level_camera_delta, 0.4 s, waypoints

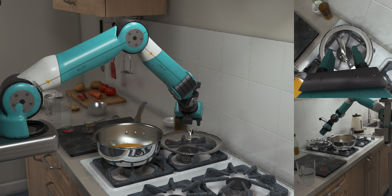R 161 486 1411, 18 70 69, 97 0 -24, 50. Camera 1552, 0 27 96, 100 1 0

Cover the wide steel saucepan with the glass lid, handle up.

R503524524500500500486
